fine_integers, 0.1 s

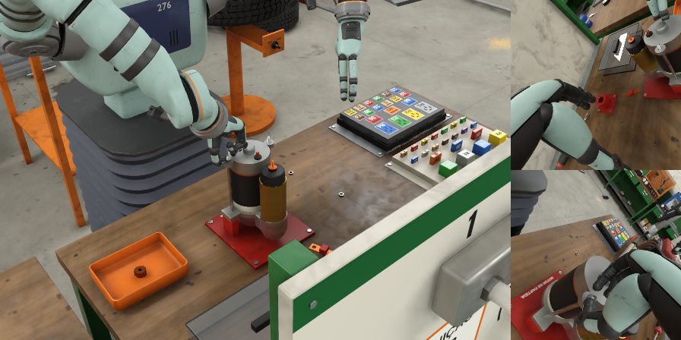R 420 -46 180, 0 1 -100, -22 97 1, 6, tips 15 25 91, 15 52 92, 5 36 62. L 444 213 252, 0 0 -100, -77 64 0, 81, tips 13 10 103, 18 -89 104, 3 -90 105. Base. Camera 1133 -520 795, -64 48 -60, 62 79 -3
41996,-4590,17979,-3514,31188,126,638,1515,2545,9057,1486,5246,9213,524,3642,6221,44352,21348,25168,13352,-28423,-2,8060,1262,1033,10321,1792,-8947,10408,349,-8954,10517,0,0,0

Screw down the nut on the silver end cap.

42071,-4849,17906,-7901,30422,-36,348,1520,2610,9048,1586,4646,9213,522,3652,6242,44414,21200,25159,13349,-28423,-17,8060,1268,1032,10322,1785,-8942,10409,354,-8974,10514,6,1,0
